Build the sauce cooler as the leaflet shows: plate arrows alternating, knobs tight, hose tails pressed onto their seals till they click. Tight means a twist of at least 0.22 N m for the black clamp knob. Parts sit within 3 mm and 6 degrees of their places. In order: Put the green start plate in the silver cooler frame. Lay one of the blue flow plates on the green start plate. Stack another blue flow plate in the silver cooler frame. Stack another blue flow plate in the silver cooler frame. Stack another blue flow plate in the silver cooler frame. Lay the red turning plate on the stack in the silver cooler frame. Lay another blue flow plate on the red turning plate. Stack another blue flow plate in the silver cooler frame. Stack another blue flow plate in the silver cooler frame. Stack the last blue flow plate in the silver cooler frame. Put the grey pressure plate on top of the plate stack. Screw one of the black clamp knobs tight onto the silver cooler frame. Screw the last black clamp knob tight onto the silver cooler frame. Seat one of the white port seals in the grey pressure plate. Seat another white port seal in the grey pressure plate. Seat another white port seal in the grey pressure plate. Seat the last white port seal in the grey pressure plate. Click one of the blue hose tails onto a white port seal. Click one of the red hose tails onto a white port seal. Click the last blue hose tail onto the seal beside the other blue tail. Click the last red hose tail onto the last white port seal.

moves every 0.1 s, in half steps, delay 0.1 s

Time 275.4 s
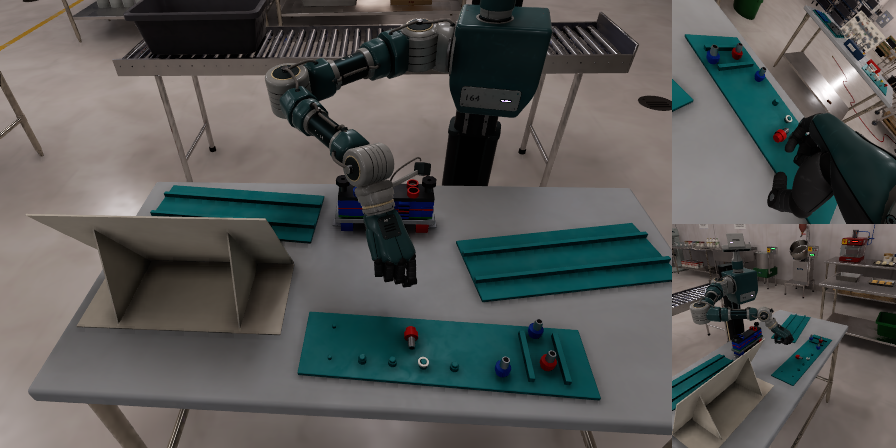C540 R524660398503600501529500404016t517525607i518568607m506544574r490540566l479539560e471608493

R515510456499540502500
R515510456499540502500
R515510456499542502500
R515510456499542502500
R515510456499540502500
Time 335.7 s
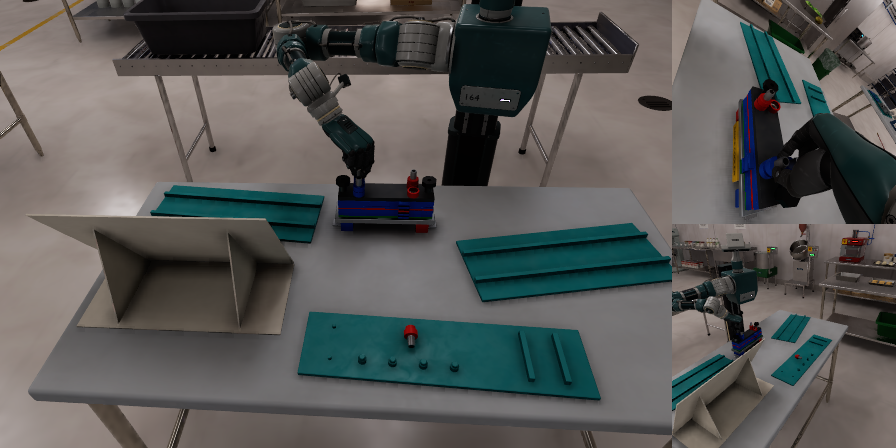C540 R508647469505600495581493441000t515537624i516560625m507545562r489543556l478542551e469606562

R503506500
R503512500i505473487
R502514501
R503512502
R503512502
Rt503525489i505472486
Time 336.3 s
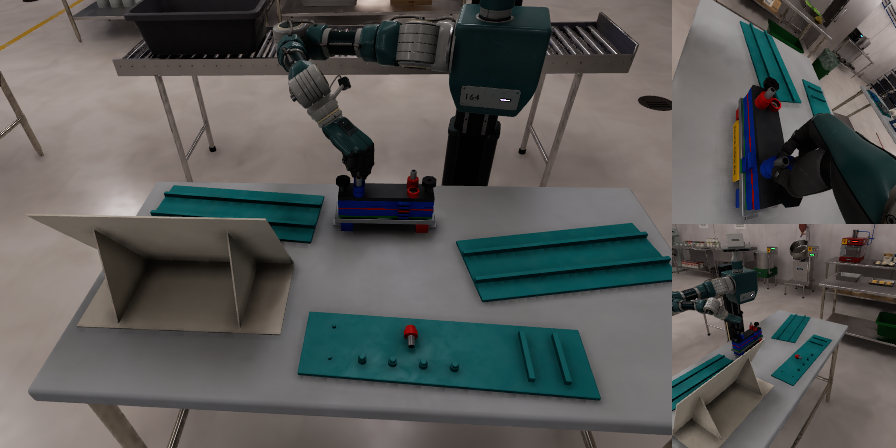C540 R508649469505600494580493441000t515537624i517559625m507545562r489543556l478542551e469606562

R503506502
R503502502t503526489i505471486
R503498500i506471485
R503496500
hold
R502496501500500500500
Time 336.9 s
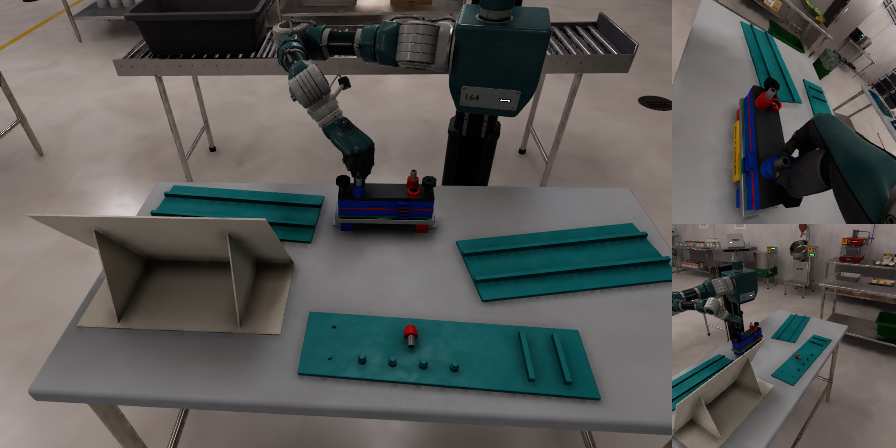C540 R508649469505600495581493441000t515537624i516559625m507545562r489543556l478542551e469606562

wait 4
R503494502
hold
hold
hold
R502498501t502514495i503485494
Rt501500500i500499500
Rt500499500i500501500
Rt499498500i499501500
R504500501t500498500i500501500
Rt500498500i500502500
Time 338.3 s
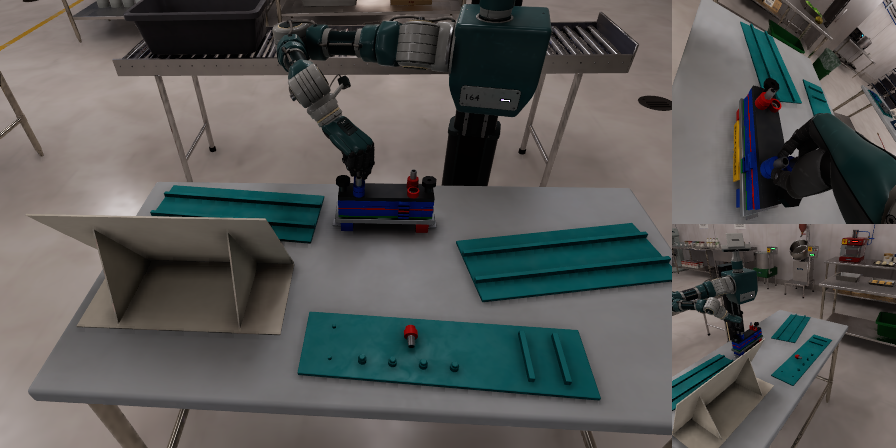C540 R508648469505600495581493441004t515534624i515562626m507545562r489543556l478542551e469606562

Rt500492500i500507499m500499504r500500503l501498502
R502500501t500493500i499505500r500499504l500499503
Rm500499508r500498507l501498506
Rm500500505l500499503
R504490501m499501504r500501503e502494504
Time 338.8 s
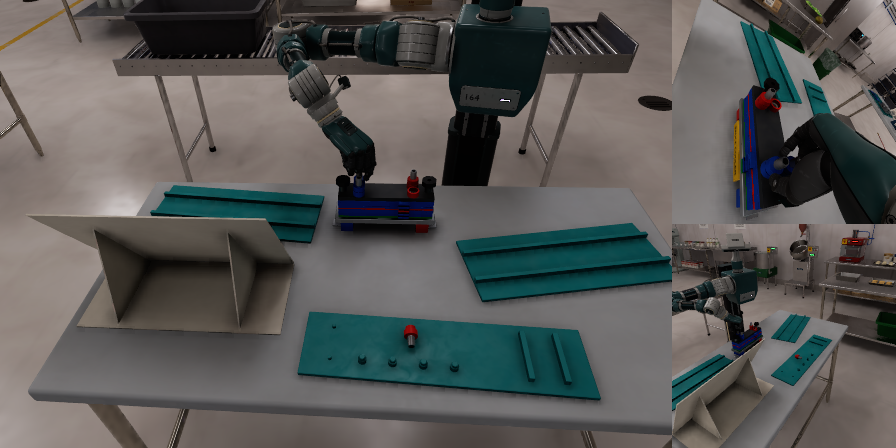C540 R508648469505600495581493441014t515527624i515568626m507544569r490541562l478540556e469606562

R504474501m499500502r500500502l500500502e502478504
R503458500m500500502r500500502e502460504
R502448501m500500502r500499502e502452504
R502440501m500500502l501500501e500450503
R503444502m500500502l501500501e502456501
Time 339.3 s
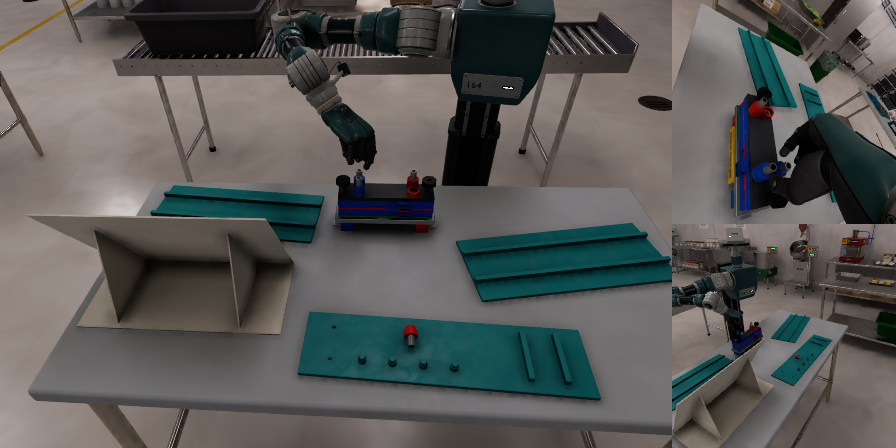C540 R508639469505600495581493441014t515527624i515568626m506544572r490541565l478540558e469599562

R504454501e500460503
R503462500m500500501l500499501e502464504
R502470501e502462504
R502480501e502472507
hold
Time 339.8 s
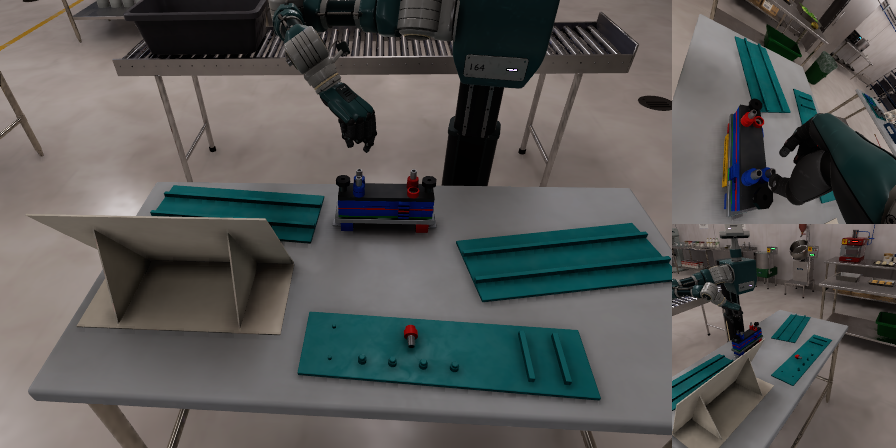C540 R508629469505600495581493441014t515526624i515568626m506544574r490540566l478539559e469588562

hold
hold
hold
R506502489500508500500t500499500
R510506477500518500500i500501500
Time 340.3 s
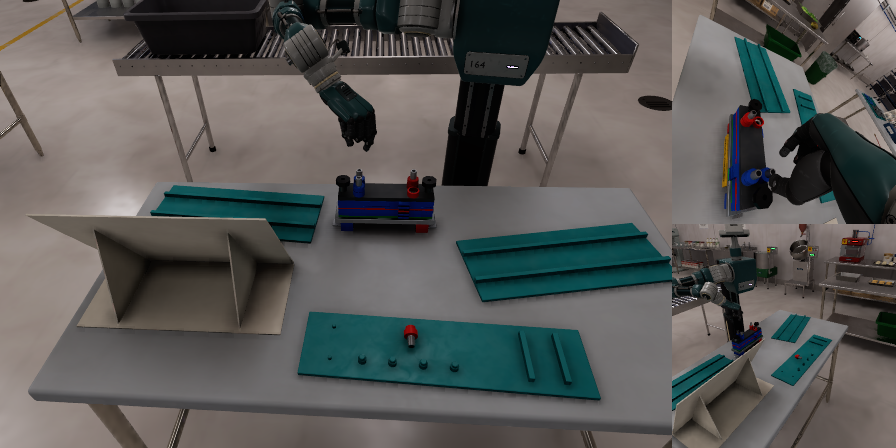C540 R508629469505600495580493441014t515526624i515568626m506544574r490540566l478539559e469586562

R512512466502526501500
R511514460500532503500
R512516456499536502500
R513518454500538500500
R514518453500540500500
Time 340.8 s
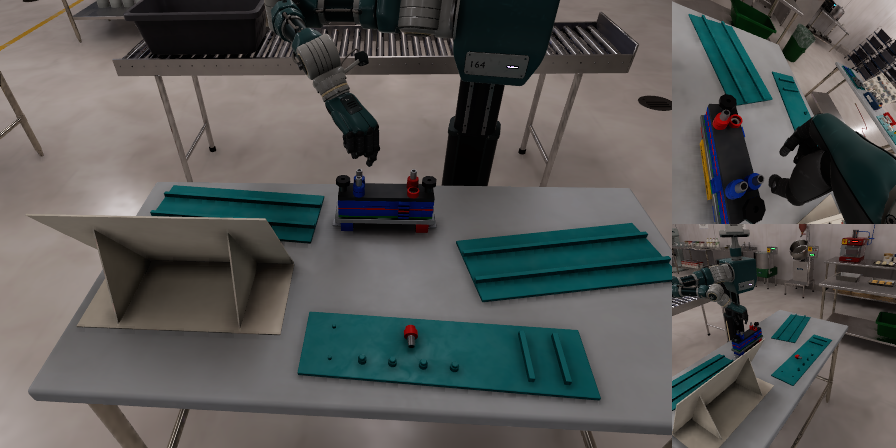C540 R510632459503600495562494422016t514526624i515569626m506544574r490540566l478539559e467583557

R515518451499540502500
R515516451499540502500
R514516453500540503500
R514516453500540503500
R514518453499540502500
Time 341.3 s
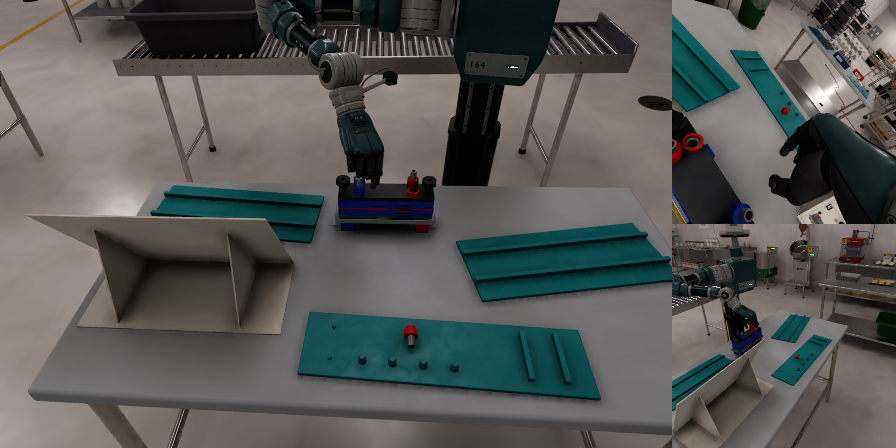C540 R513637446501600496531496405016t514526624i515569626m506544574r490540566l478539559e463578543

R513518451500540500500e497480426
R513516451500540500500e501482422
R514514450499540502500e504486417
R515516451500540500500e508492415
R514518453500540500500e514496414
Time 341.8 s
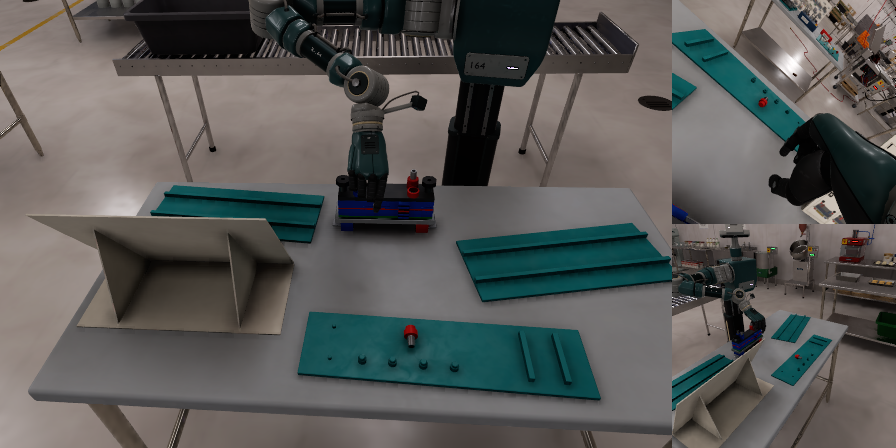C540 R516642433499600496497496400016t514526624i515569626m506544574r490540566l478539559e463573522

R513518451500540500500
R514516453500540500500
R514516453500540500500
R514518453500538500500
R514518453500538500500
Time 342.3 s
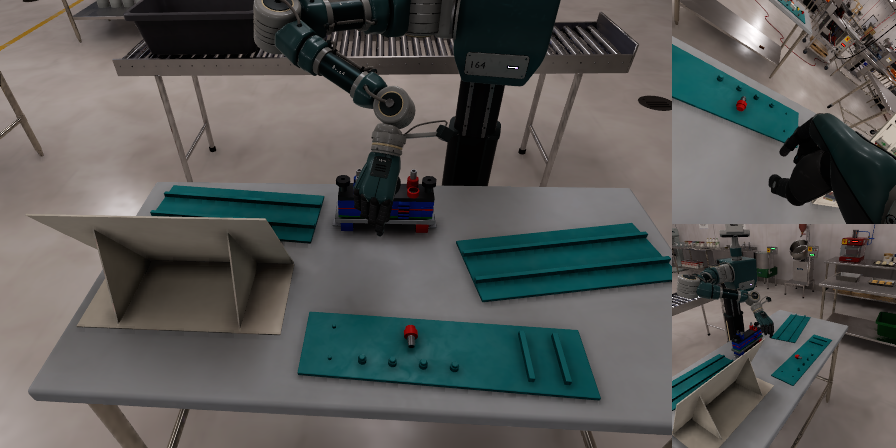C540 R518647421499600498462498408016t514526624i515569626m506544574r490540566l478539559e468573500

R513516454502540501500e539508424
R514518453502540501500e544510425
R513516451499538502500e543510432
R513516451500538500500
R513516454500538500500
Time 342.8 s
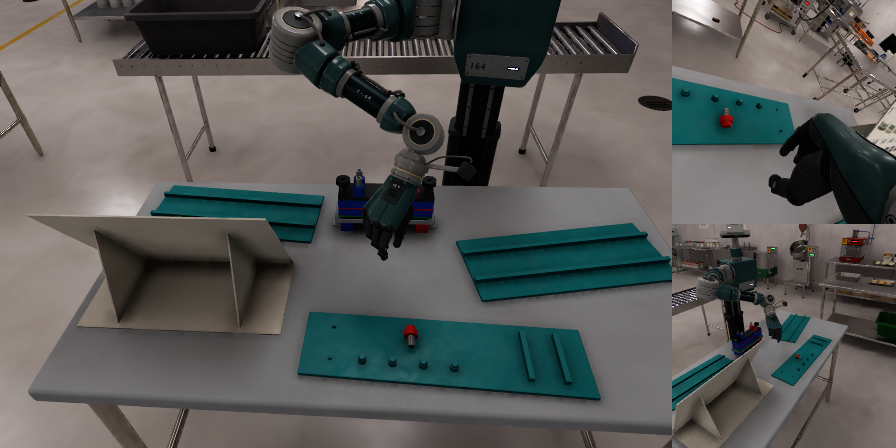C540 R521652408499600499433499426016t514526624i515569626m506544574r490540566l478539559e478576480

R513518454500538500500
R513518451500538500500
R513518451500540500500
R514518453500540500500e561522449
R513518454500538500500e560520453
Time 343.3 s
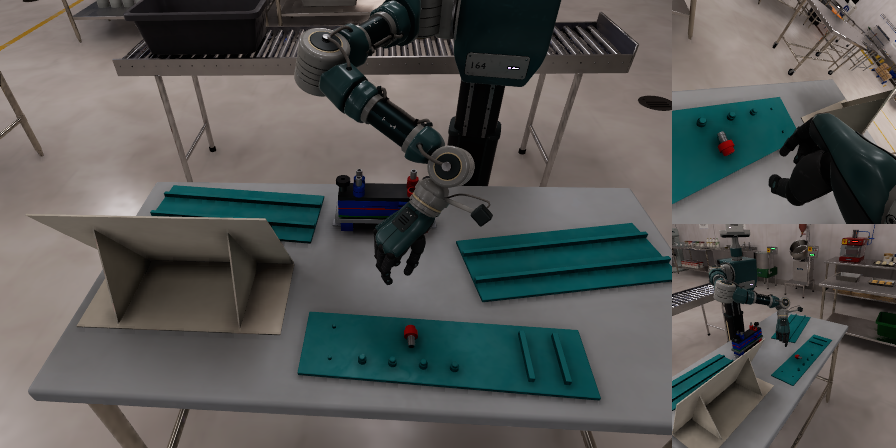C540 R524657395500600500411500454016t514526624i515569626m506544574r490540566l478539559e491582466

R513516454497538500500
R511518453499538502500
R513514451500538500500
R513518454500538500500
R512516459498536499500
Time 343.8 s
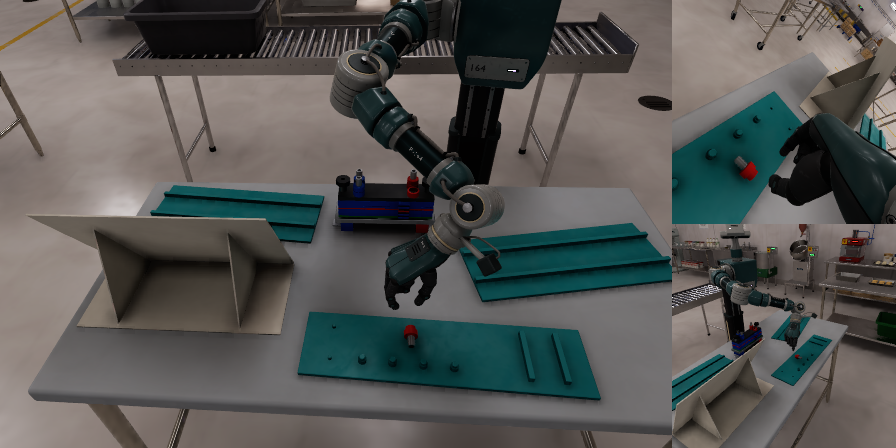C540 R527661382501600501401501487016t514526624i515569626m506544574r490540566l478539559e508588455

R510516465497530500500
R507518475497522500500
R506522487499514502500e557518489
R504514495
hold
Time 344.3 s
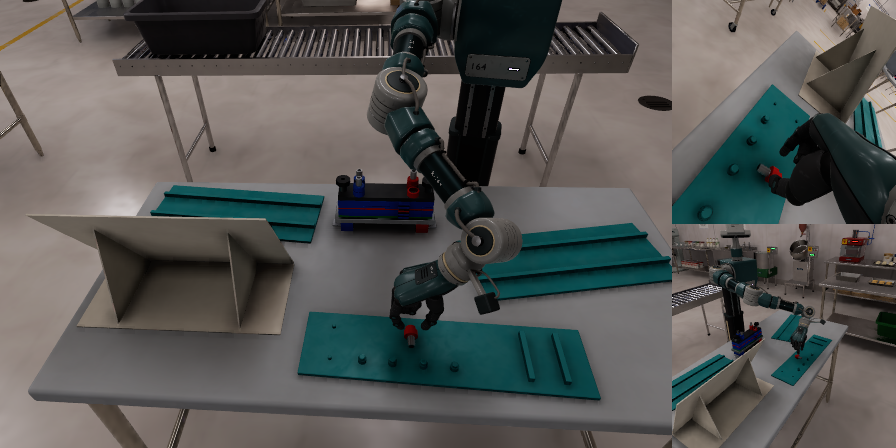C540 R528666375501600500400501508016t514526624i515569626m506544574r490540566l478539559e525595449

R502500501500500500500
hold
hold
hold
hold
R502498504
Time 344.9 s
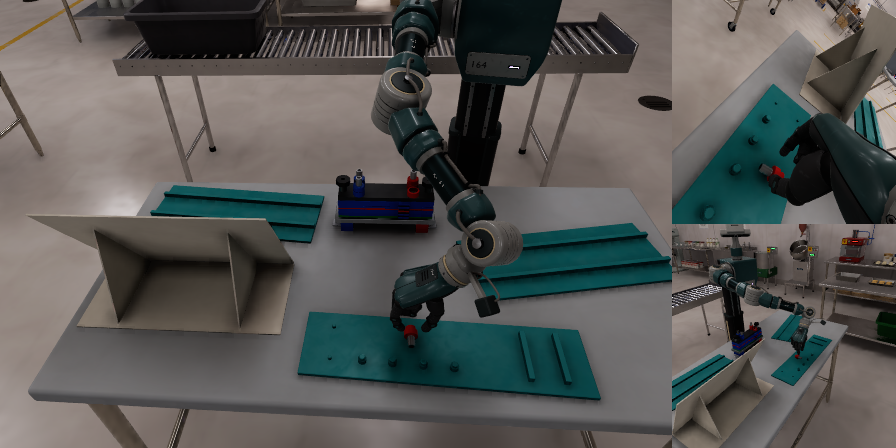C540 R528667375501600500400501508016t514526624i515569626m506544574r490540566l478539559e527595449

R502496504
hold
hold
hold
R503516502
R503532502
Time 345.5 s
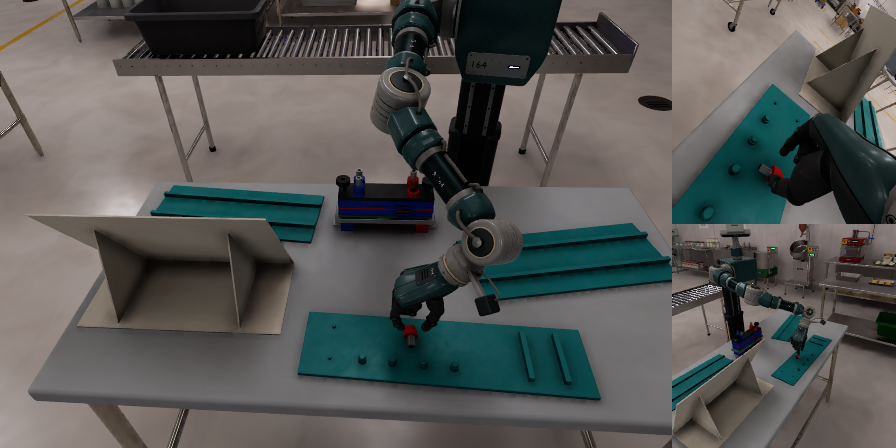C540 R528666375501600500400501508016t514526624i515569626m506544574r490540566l478539559e527595449

R503540502
R503538502
R502530504
R502522504e516526502
hold
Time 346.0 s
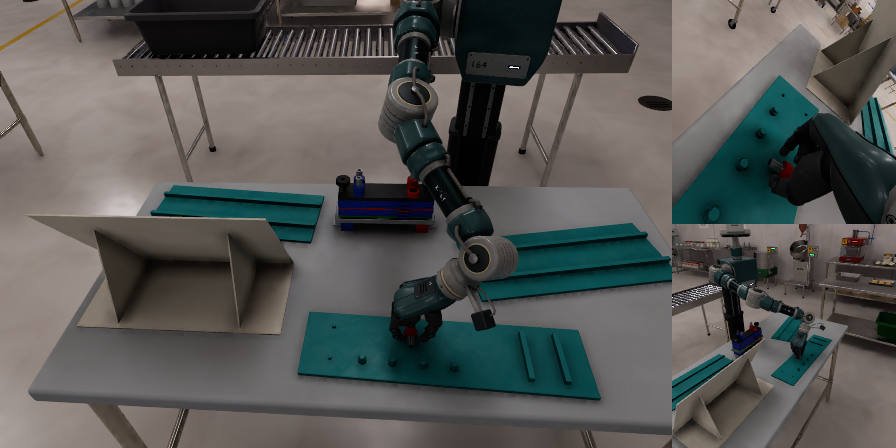C540 R528676375501600500400501508016t514526624i515569626m506544574r490540566l478539559e531601449

R502504504500502500500
hold
hold
Rt500503500i500496500
Rt500505500i500494500
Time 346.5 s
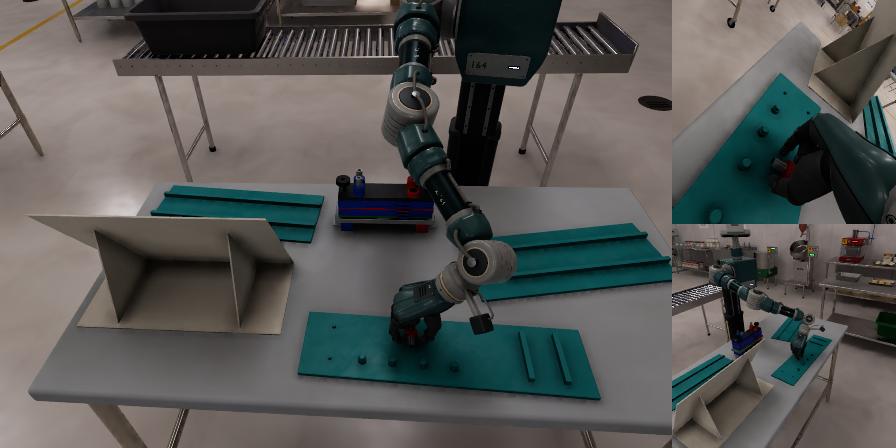C540 R528677375501600500400501509016t514526624i515569626m506544574r490540566l478539559e532603449

Ri500493500
Rt501505500i501493500
Rt500504500i501493500
Rt500504500
Rt500504500
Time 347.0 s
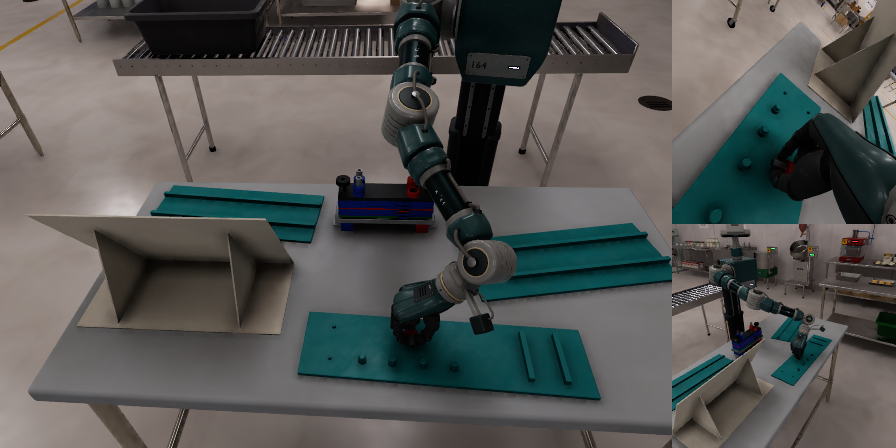C540 R528677375501600500400501509004t515532624i516559626m506544574r490540566l478539559e532603449

Rt501506498i501492497m500500499
Rt501511496i502486495m500500497r500500497l501501498
Rt502516494i503482493
Rt502517494m500500497r500500497l501501497
R503492502t502517494i503483493m500500497r500500497
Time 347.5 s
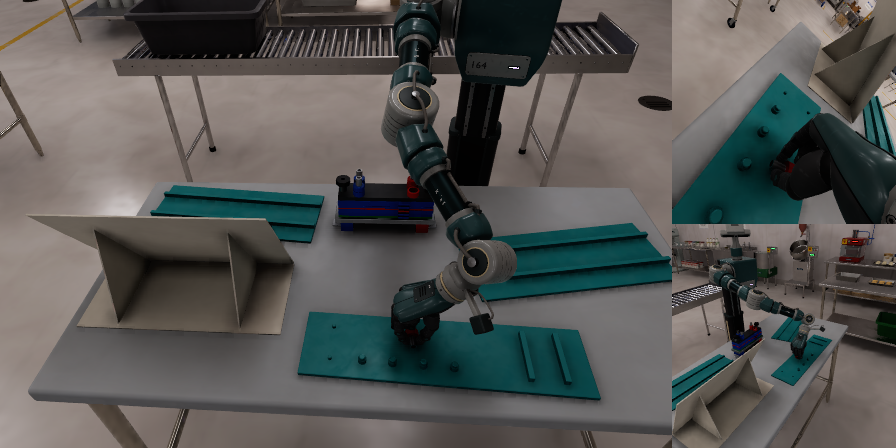C540 R528677375501600500400501509002t515533624i516556626m506544572r490540564l479539558e532603449

R505486504m500500497l501500498
R514482511m500500497r500500497l500500498e488502503
R528482519e483504505
R539488525m500500497r500501497l500500498
R538492522499492502500
